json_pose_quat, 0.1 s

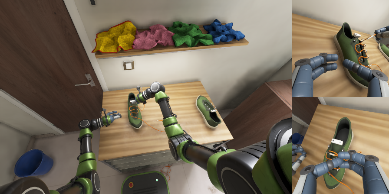R 626 -21 1034, 36 31 -88, 42 -90 -15, 0, tips 0 -2 127, 12 3 129, -12 2 129. L 581 128 980, 65 -58 -50, -41 -81 41, 10, tips 0 14 130, 12 -13 130, -12 -13 131. Base. Camera 108 -10 1787, 59 -9 -80, -15 -99 0
{"right": {"position": [0.626, -0.021, 1.034], "rotation": [0.120, -0.950, -0.193, -0.213], "gripper": 0.000, "thumb": [0.000, -0.002, 0.127], "index": [0.012, 0.003, 0.129], "middle": [-0.012, 0.002, 0.129]}, "left": {"position": [0.581, 0.128, 0.980], "rotation": [0.290, 0.859, -0.102, 0.410], "gripper": 0.010, "thumb": [0.000, 0.014, 0.130], "index": [0.012, -0.013, 0.130], "middle": [-0.012, -0.013, 0.131]}, "base": [0.000, 0.000, 0.000]}

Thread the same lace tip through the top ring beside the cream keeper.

{"right": {"position": [0.627, -0.013, 1.032], "rotation": [0.121, -0.949, -0.194, -0.215], "thumb": [0.000, 0.006, 0.121], "index": [0.012, -0.004, 0.125], "middle": [-0.012, -0.006, 0.124]}, "left": {"position": [0.581, 0.127, 0.980]}}
